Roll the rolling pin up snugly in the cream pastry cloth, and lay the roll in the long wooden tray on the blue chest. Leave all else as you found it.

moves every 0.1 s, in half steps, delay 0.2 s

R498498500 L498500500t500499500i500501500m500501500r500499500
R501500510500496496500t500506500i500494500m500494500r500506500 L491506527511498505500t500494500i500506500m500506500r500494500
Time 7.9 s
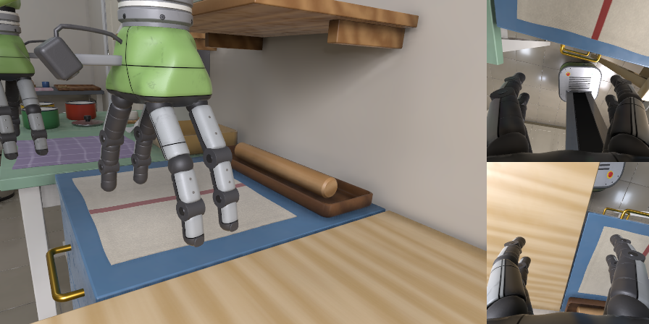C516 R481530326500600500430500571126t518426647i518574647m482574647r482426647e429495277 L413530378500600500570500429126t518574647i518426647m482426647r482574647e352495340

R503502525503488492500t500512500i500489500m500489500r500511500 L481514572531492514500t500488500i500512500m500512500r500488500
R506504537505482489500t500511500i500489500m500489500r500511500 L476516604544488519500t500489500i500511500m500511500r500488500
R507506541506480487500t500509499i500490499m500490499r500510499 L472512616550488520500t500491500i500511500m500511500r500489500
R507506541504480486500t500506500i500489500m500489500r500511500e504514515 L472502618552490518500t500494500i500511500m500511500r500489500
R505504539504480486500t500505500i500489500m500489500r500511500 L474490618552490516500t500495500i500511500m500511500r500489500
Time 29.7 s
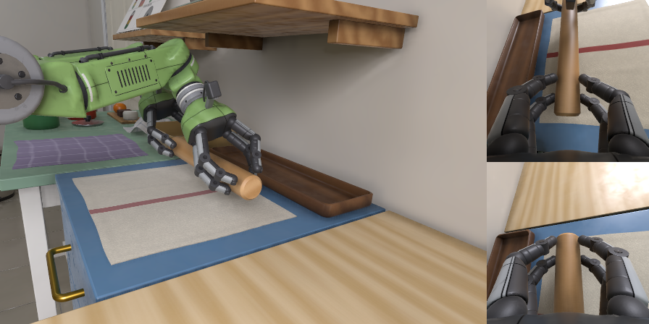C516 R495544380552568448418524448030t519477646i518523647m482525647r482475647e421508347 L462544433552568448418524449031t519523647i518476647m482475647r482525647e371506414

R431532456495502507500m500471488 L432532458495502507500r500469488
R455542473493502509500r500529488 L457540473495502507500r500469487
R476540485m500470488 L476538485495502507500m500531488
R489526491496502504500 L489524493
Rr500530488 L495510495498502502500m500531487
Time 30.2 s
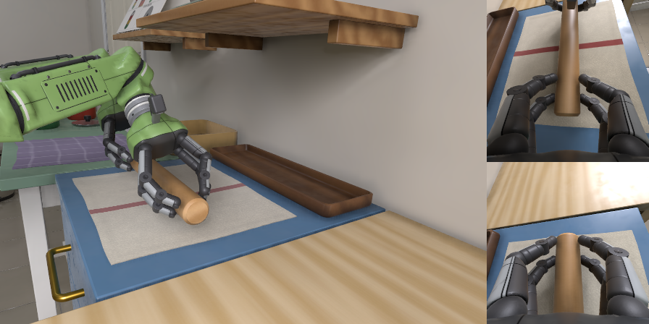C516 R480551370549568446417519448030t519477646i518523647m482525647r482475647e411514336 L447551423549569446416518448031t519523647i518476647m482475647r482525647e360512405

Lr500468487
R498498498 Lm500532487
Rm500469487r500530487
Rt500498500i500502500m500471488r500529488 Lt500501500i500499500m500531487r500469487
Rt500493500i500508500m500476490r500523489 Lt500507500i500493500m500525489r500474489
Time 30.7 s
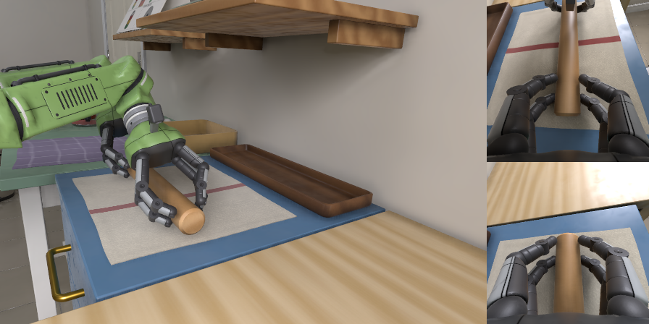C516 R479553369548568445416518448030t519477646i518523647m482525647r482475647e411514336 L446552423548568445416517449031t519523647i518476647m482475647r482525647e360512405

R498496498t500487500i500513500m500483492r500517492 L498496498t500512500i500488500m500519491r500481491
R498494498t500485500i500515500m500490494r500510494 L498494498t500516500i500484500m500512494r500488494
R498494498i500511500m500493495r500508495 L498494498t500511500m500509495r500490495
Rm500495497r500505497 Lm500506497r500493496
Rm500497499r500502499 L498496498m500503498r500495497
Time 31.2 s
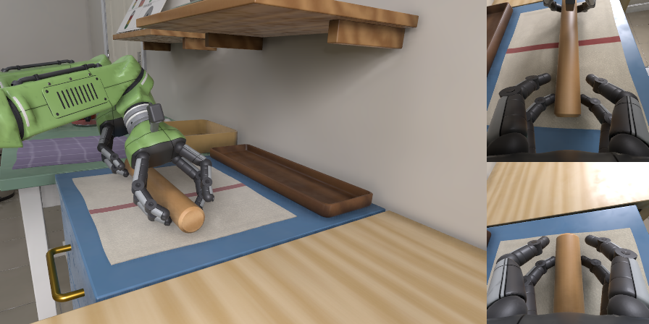C516 R479552369548568445416518448061t519461646i518538647m482526644r482474644e411514336 L446552423548568445416517449062t519539647i518462647m482474645r482526645e360512405

Rm500499500r500499500 Lm500501499r500498499
Rm500503501r500497501 Lm500498500r500501500
Rm500505501r500494501 Lm500496501r500504501
Rm500507501r500493501 Lm500494501r500506501
Rm500509502r500490502 Lm500492502r500509502
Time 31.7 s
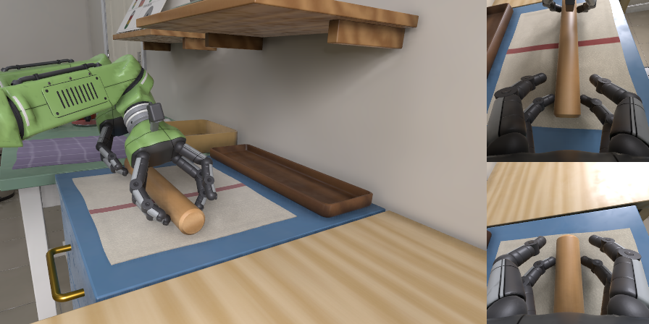C516 R479552369548568445416518448065t519459646i518540647m482530645r482470645e411514336 L446552423548568445416517449066t519541647i518459647m482470644r482529644e360512405

Rm500509502r500491502 Lm500491502r500510502
Rm500507501 Lm500492501r500508501
hold
Lr500503500
R498498498
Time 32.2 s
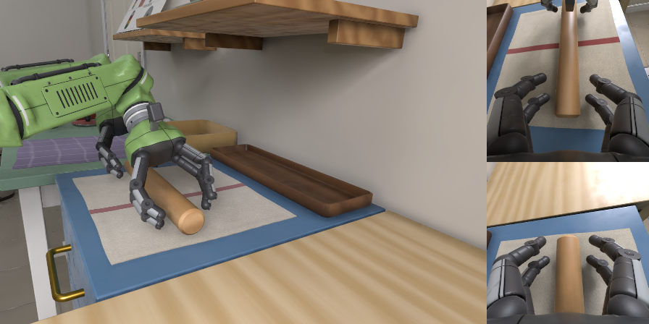C516 R479552369548568445416518448065t519459646i518540647m482540647r482460647e411514336 L446552423548568445416517449066t519541647i518459647m482460646r482540646e360512405

R498496498t500502500i500498500m500498500r500502500 L498496498t500498500i500502500m500502500r500498500
R495474495504500502500t500508500i500492500m500492500r500508500 L496476496504498500500t500492500i500508500m500508500r500491500
R491452491509498505500t500512500i500488500m500488500r500512500 L493452491508498503500t500488500i500512500m500512500r500488500
R484448484517496508500t500512500i500488500m500488500r500512500 L484448480517498510500t500488500i500512500m500512500r500488500e490488479
R477462477525496513500t500511500i500489500m500489500r500511500 L477462471524496515500t500489500i500512500m500511500r500489500e488500468
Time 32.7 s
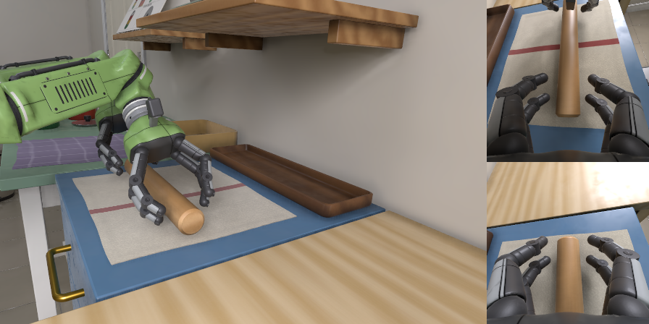C516 R478547369547571447416518448052t519466646i518534647m482534647r482466647e411512335 L446547422548570447416518448052t519534647i518465647m482466646r482534646e359510403

R469480476528496519500t500506499i500490498m500491498r500510498 L474480469530494520500t500493498i500510498m500509498r500491498e488508464
R467496476527496523500t500501500i500498500m500499500r500502500 L470494468529494524500t500499500i500502500m500501500r500499500
R464506478527496527500t500502499i500496499m500497499r500504499 L467506470527496525500t500498500i500502500m500501500r500498500
R462510479527494527500t500510497i500486496m500486496r500514496 L467510472527496527500t500490498i500513496m500512497r500487497
R462512479527494527500t500500501i500499500m500499500r500501500 L467512472527496529500t500499500i500501500m500500501r500500501
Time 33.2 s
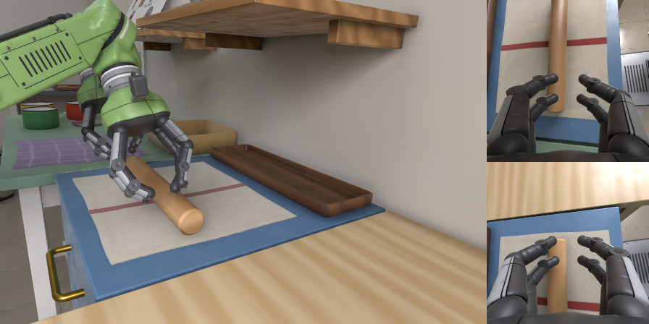C516 R470543364536588468416516449031t519476646i518523646m482524646r482477646e407511323 L439543416536588468416516449032t519524646i518476646m482475646r482524646e355510394

R464516480527496529500t500505499i500492498m500492498r500508498 L467514472527496529500m500499501r500502501
R468524482525498529500t500496502i500507503m500507503r500492503 L473524477525496529500
R473532487525498531500i500506502m500505502r500494502 L478532483525496529500
R481540494523498529500 L485540488523498529500
R488542499519498526500 L491540493519500526500
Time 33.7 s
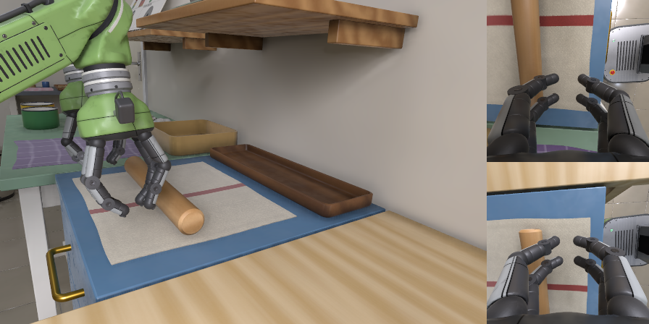C516 R461549360513599491415506448025t519479646i518520646m482521646r482480646e404515314 L431549410513599491415506448029t519523646i518478646m482477646r482523646e355510388

R494530501512500518500t500499500 L496528496512500516500
L498512498505500507500
hold
L496498500
Le506534501
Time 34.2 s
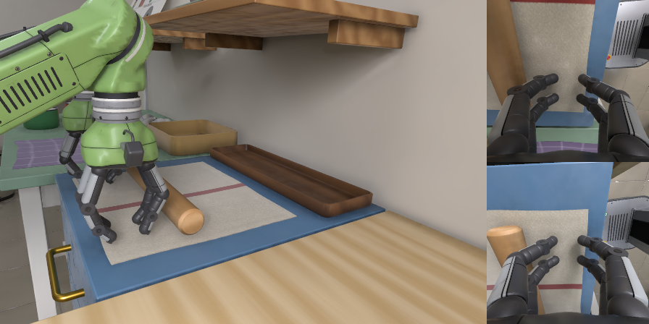C516 R460555361500600500415500448029t519477646i518523647m482523647r482477647e405518312 L429555410500600500415500448029t519523646i518478646m482477646r482523646e358510387

hold
hold
R500500500
hold
R498500500
hold
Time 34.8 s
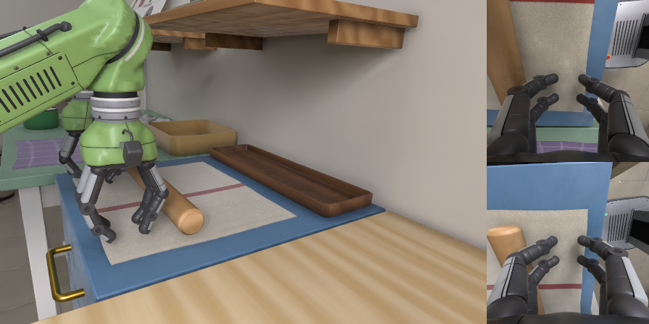C516 R460555361500600500415500448030t519477646i518523647m482523647r482477647e405519312 L429555410500600500415500448029t519523646i518478646m482477646r482523646e358510387

hold
R498502500 L500502500
R498508500 L500508500
R498512500 L502510500
R500510500 L500504500
R500508500
R498508498 L498502500
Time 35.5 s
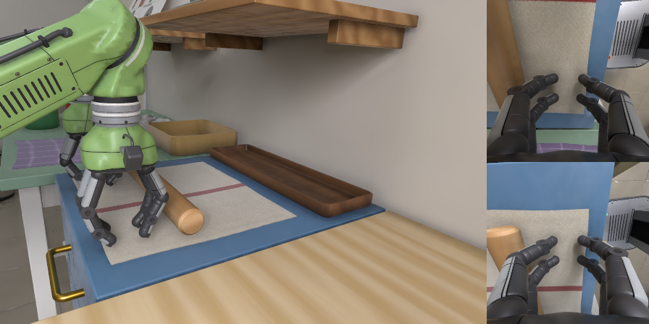C516 R460557361500600500415500448030t519477646i518523647m482523647r482477647e405520312 L430557410500600500415500448029t519523646i518478646m482477646r482523646e358511387

L500506500
R498506498 L500508500
L500506500
L498508500
hold
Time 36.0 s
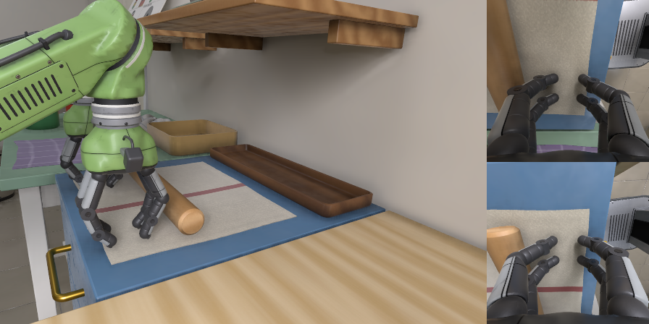C516 R459557361500600500415500448030t519477646i518523646m482523646r482477647e405520312 L430557410500600500415500448030t519523646i518478646m482478646r482523646e358511387

hold
R500504500t500505500i500496500m500496500r500505500 Lt500496500i500504500m500504500r500496500
L498506500
R498506500t500505500i500495500m500496500r500505500 Lt500496500
R498506498t500505500i500496500m500496500r500505500 Lt500496500i500504500m500504500r500496500
Rt500505500i500496500m500496500r500505500 Lt500496500i500504500m500504500
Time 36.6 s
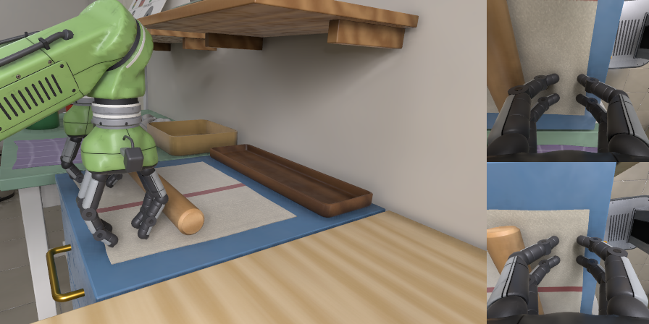C516 R460557361500600500415500448022t519481647i518520646m482520646r482480647e406520312 L430557410500600500415500448024t519520646i518480646m482480646r482520646e358511387

Rt500505500i500496500m500496500r500505500 Lt500496500i500504500m500504500r500496500
Rt500505500i500496501m500496501r500505500 Lt500496500i500504500m500504500
Rt500505500i500496501m500496501r500505500 Lt500496501i500504501m500504501r500497501
Rt500505500i500496500m500496500r500505500 Lt500496501i500504501m500504501r500497501
Rt500505500i500495500m500495500r500505500 Lt500496500i500505500m500505500r500496500
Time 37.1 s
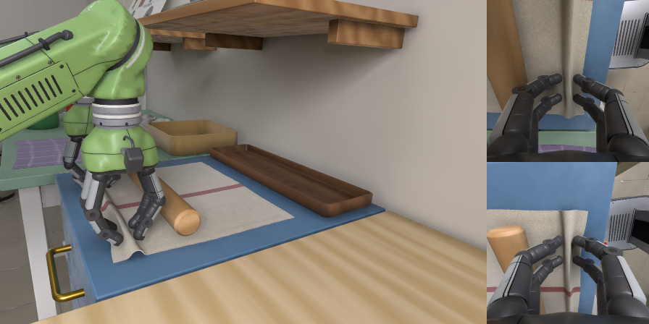C516 R460557361500600501415501448010t519488647i518514646m482514646r482486647e405520312 L430557410500600500415500448014t519514646i518484646m482484646r482516646e358511387

Rt500506500i500495500m500495500r500505500 Lt500495500i500506500m500506500r500495500
Rt500504500i500495500m500495500r500506500 Lt500495500i500506500m500506500r500495500
Rt500500499i500499500m500495500r500506500 L496508498t500495500i500506500m500505500r500495500
Ri500499499m500495500r500506500 Lt500495500i500506500m500506500r500495500
Rm500494499r500507499 Lt500494500i500502500m500506500r500495500
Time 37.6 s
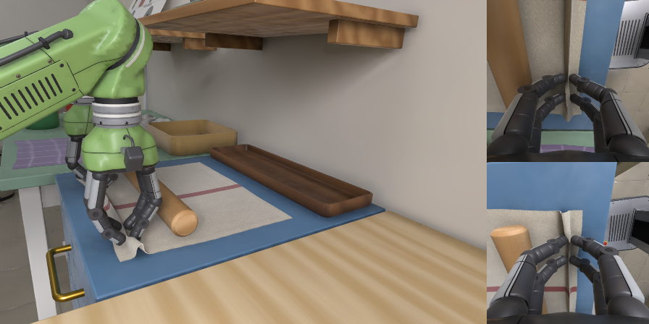C516 R460557361500600500415501448004t519492648i518512648m482509647r482492647e405520313 L430557410501600500415501448001t519507647i518490647m482490647r482510647e358511387

Rt500504499i500494498m500494498r500507497 Lt500499499i500502499m500507499r500495500
Rt500514494i500480491m500480490r500521489 Lm500503499r500493500
Rt500522488i500468482m500468480r500533479 L496508500r500492499
R498506498t500525485i500466478m500463475r500538474 Lt500489496i500515494m500515493r500486493
L498510500t500480490i500527485m500529484r500474484
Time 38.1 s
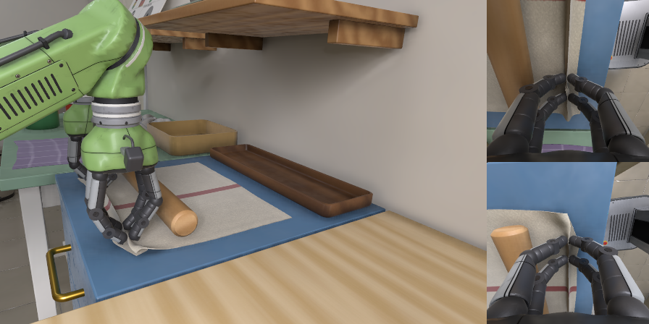C516 R460557361500600501415501448000t519493646i518508646m482508647r482493648e405520312 L430557410500600501415501448000t519507647i518490648m482491648r482507648e358511387

Lt500472483i500538474m500540472r500464473
R496508498 Lm500539473
Li500538475m500539474
R496506498 Lr500464475
hold
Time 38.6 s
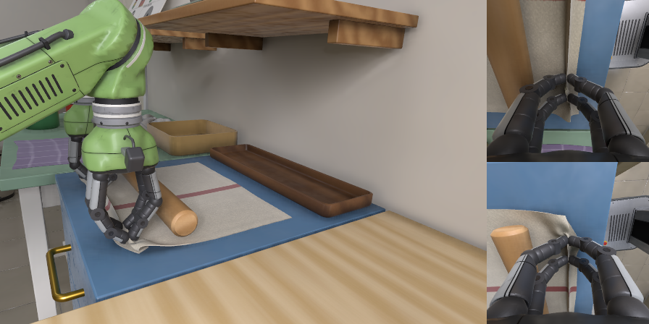C516 R460557361500600501415501448000t519495646i518508646m482507647r482493647e405520312 L430557410500600500415500448000t519504647i518491647m482493647r482506647e358511387

Rt500523486
hold
hold
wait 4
Lm500537475
hold
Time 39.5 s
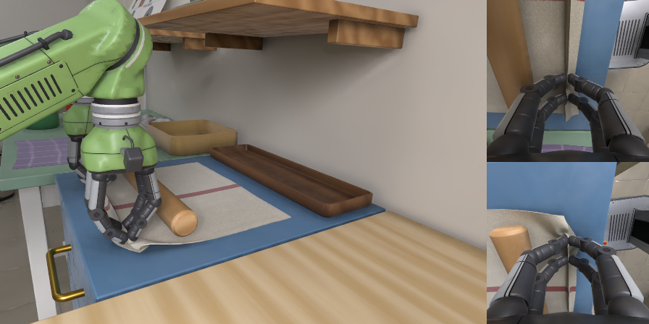C516 R460557361500600501415500448000t518495646i518508646m482507647r482494647e405520312 L430557410500600500415501448000t519505647i518492647m482494647r482507647e358511387

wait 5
Lr500462474
R500502498 L496504500500500500500
R502490498498498498500m500463475 L500492502500498498500
R510476501501496494500 L505478505502496496500e504504500
R521464511505496489500 L517466512507496491500
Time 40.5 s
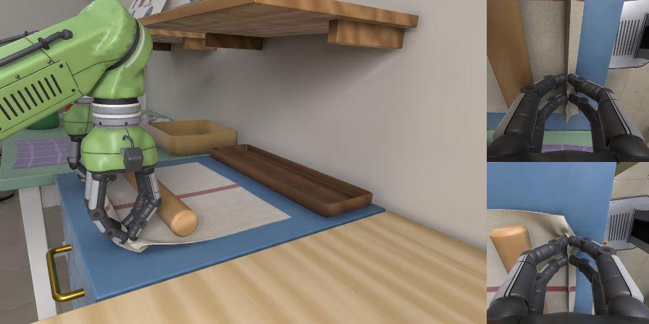C516 R460557361500600500415500448000t518495646i518508646m482508647r482495647e405520313 L430557410501600500415501448000t519505647i518492647m482494647r482508647e358511387

R532462520508498483500 L528462519510498485500
R541462525513500477500 L535462524513500477500
R545466527515500476500 L537468525515500474500
R549478530515500476500 L543478529517500476500
R553490532515500478500 L550488534515500478500
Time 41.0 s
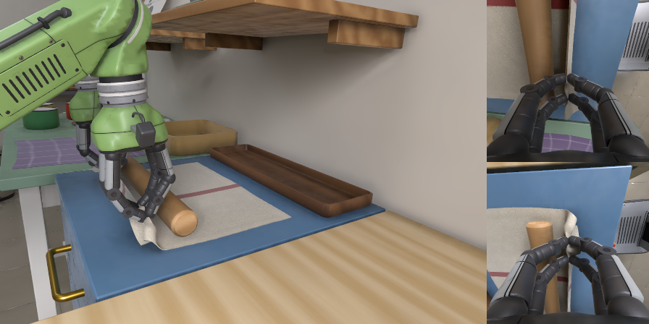C516 R469548366515598509417518447000t518495646i518508646m482509647r482495647e408521315 L438548415515598509417518447000t519505647i518492647m482494647r482508647e359513387

R556500535512500481500e515512512 L554500535512500481500
R555506533510500483500 L554508535510500483500
R549512528507502489500 L547512532507500489500
R540514523 L537514527505500495500r500463475
R523512513 L520514516
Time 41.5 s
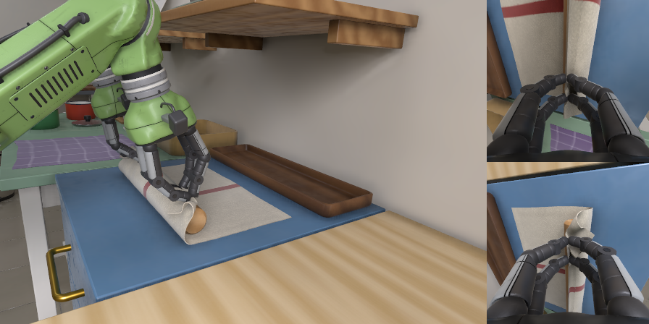C516 R481546375529594518421534449000t517495646i518508646m482508647r482495647e413524319 L451546423529594518421534449000t519505647i518492647m482494647r482507647e365516390

R508510503500500498500 L505512507
R498506498
hold
Rr500537474
hold
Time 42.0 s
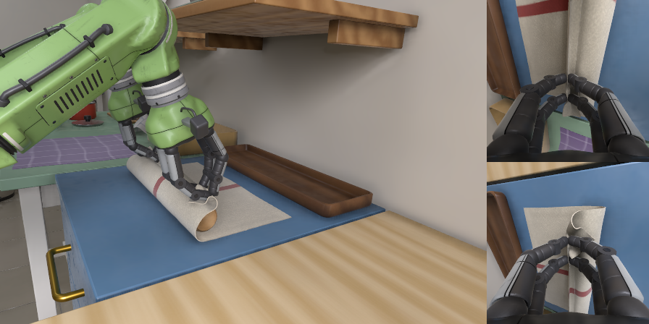C516 R486547377531593519422536450000t518495646i518507646m482507646r482493648e415525321 L455547426531593520421536450000t519505647i518492647m482493647r482507647e368516391

hold
hold
L496508500
Le500516500
hold
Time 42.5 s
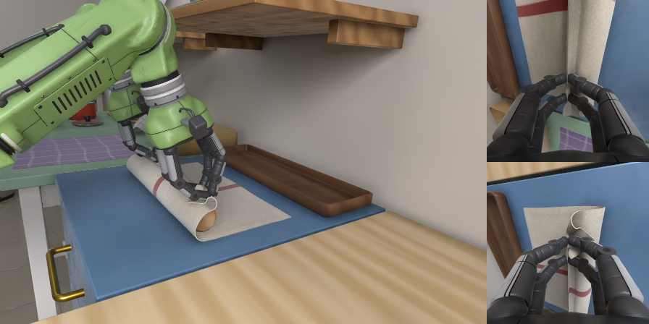C516 R486547377531593519422536450000t517495646i518507646m482506646r482493648e415525321 L455547426531593520421536450000t519505647i518492647m482493647r482507647e368516391

Le500516502
hold
hold
hold
hold
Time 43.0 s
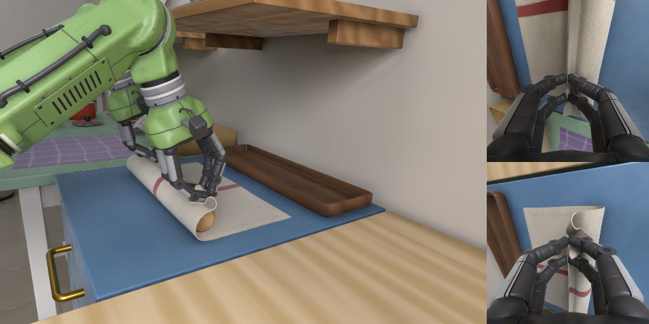C516 R486547377531593519422536450000t517495645i518508646m482507646r482493647e415525321 L455547426531593520421536450000t519505647i518492647m482493647r482507647e368518391

hold
R500504498
hold
hold
hold
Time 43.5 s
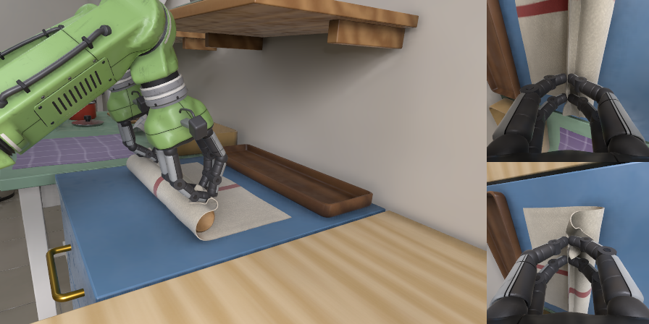C516 R486547377531593519421536450000t518495646i518508646m482506646r482493648e415525321 L455547426531593520421536450000t519505647i518492647m482493647r482507647e368518391

hold
hold
Rm500466477
hold
hold
hold
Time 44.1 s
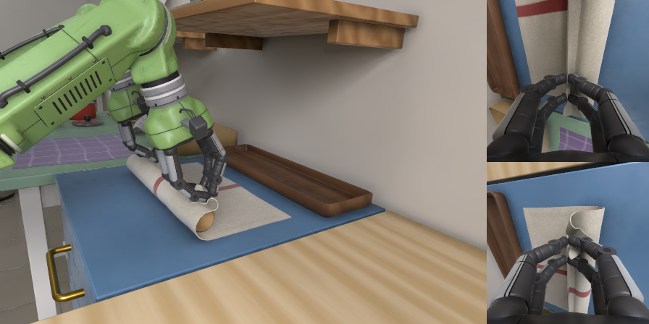C516 R486548377531593519422536450000t518494646i518507646m482505646r482492648e415525321 L455547426531593520421536450000t519505647i518492647m482493647r482507647e368518391

hold
hold
hold
hold
hold
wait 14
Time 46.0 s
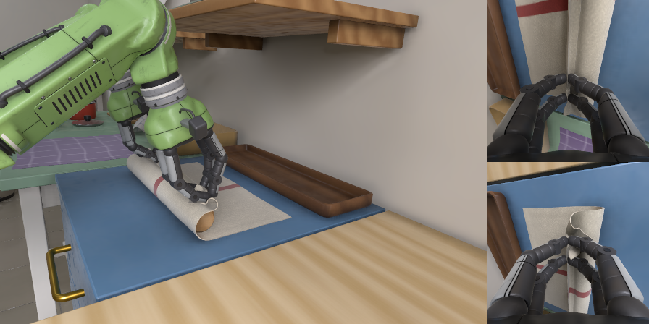C516 R486548377531593519421536450000t518494646i518507646m482505646r482492648e415525321 L455547426531593520421536450000t519505647i518492647m482493647r482507647e368518391

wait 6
R498498498t501522487i500469480m500468479r500537475 L496502500t500476485i500536476m500535476r500465477
R500492498t501511493i500482489m500481489r500523486 L496498500t500488492i500522487m500521487r500479488
R502492500t501495499i500501498m500502498r500501496 L498496502t501506498i500502496m500500496r500501497
R504492502t501487501i500511501m500513501r500490499 L502494504t500514500i500491499m500489499r500512500
R504494502t501486502i500513502m500515502r500489499 L504494504t500515502i500489500m500488500r500514501
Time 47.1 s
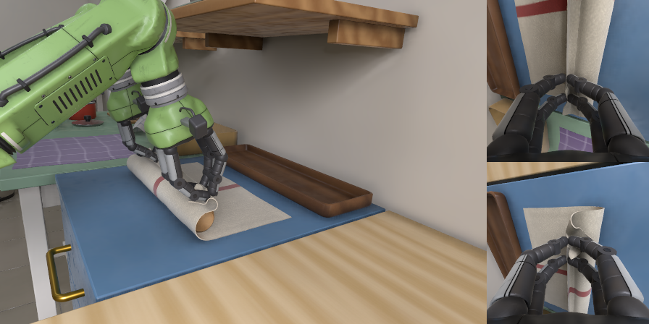C516 R486547377531593519421536450000t518492645i518508644m482507645r482491647e415524321 L455547426530593519421536450000t518507645i518491646m482491646r482507645e368517391

R504494502t500490501m500514502r500488500 L504496502t500511502m500488502r500513502
R504494502t500497500i500505501m500505501r500495500 L504496502t500505501i500496501m500495501r500506501
R504496502m500501500r500499500 L504498502i500499500m500499500
R504496502t500501500 L504498502r500502501
R504496502i500499500m500499500 L504496502
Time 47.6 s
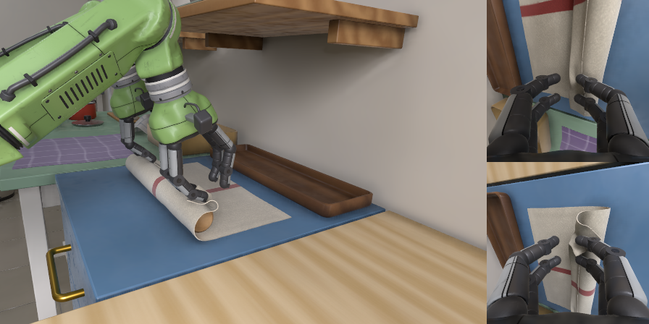C516 R487546378531593519421536450023t519480647i518520647m482520647r482480646e417523322 L456546427530593519421536450023t518520647i518481647m482480647r482519646e370516392

R502496502 Lr500502500
Lt500499500
Lr500499500
Lr500499500
hold
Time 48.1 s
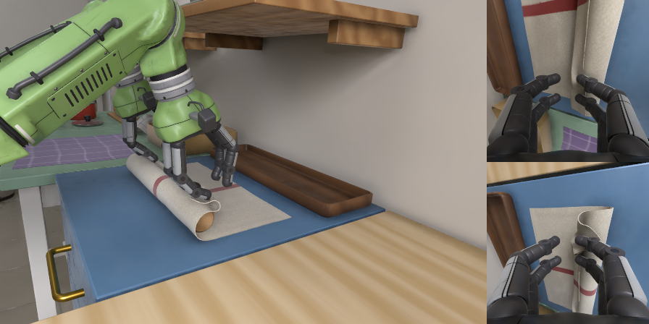C516 R488545379531593519421536450022t519481647i518519647m482519647r482481646e417523322 L457546427530593519421536450023t518519647i518481647m482481646r482520647e370516392

hold
hold
R496498500
hold
hold
hold
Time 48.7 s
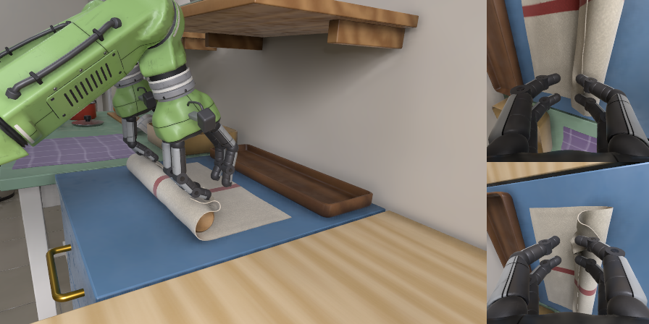C516 R488545379531593519421536450022t519481647i518519647m482519647r482481646e417523322 L457545427530593519421536450023t518519647i518481647m482481646r482520647e370516392

R496486498507500489500t500498500i500503500m500502500r500498500 L496488498508500487500t500502500i500498500m500498500r500502500
R495476495515500476500 L495478495515500476500
R489478493520500470500m500502500 L489478493520500470500t500502500
R485484492520500468500r500499500 L485484492520500470500
R487492492518498468500 L487494492520500470500
R489498493518498470500 L489498493520500468500
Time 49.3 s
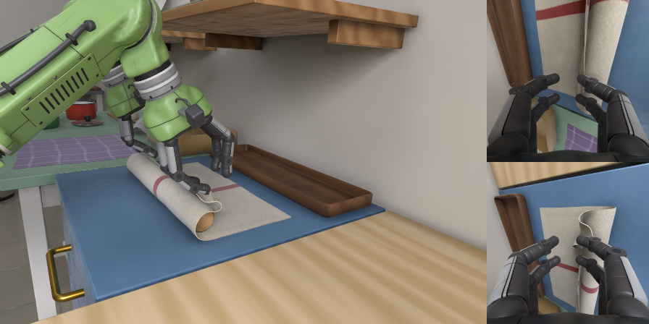C516 R487541378548583529430556455026t519479647i518521647m482521647r482479646e409530316 L456541426547583530430556455027t518521647i518479647m482479646r482521647e360523387

R489500493520500470500 L489500493520500468500
R487498492520500470500 L487498492520500470500
R487496492520500468500 L487498492520500470500
R489498493520500470500 L487498492518500470500
R493500495512500481500 L493498495512500481500
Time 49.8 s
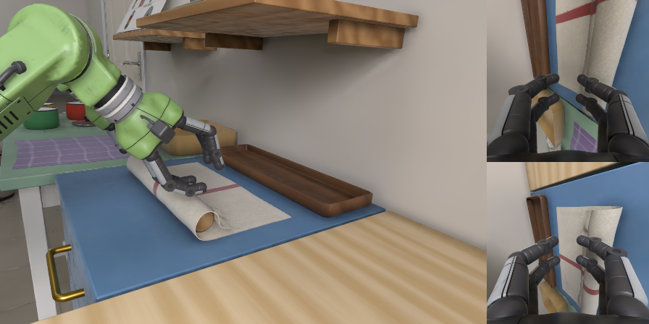C516 R485540377565564541446577465027t519479647i518522647m482521647r482479646e395539304 L454540425565564541446577466027t518521647i518479647m482479646r482522647e344533382

L496500498505500493500
hold
R500500500
R498498500
L498498500
